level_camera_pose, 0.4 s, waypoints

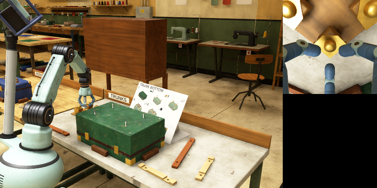R -398 696 1871, 0 100 -1, 90 -1 -44, 33, tips 0 -25 133, 21 12 133, -21 12 133. Base. Camera 774, 0 31 95, 100 1 0
R401674718500600499590499456033t500500500i500500500m500500500 B500500500

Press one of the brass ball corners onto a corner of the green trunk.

R400683718500600499590500456032
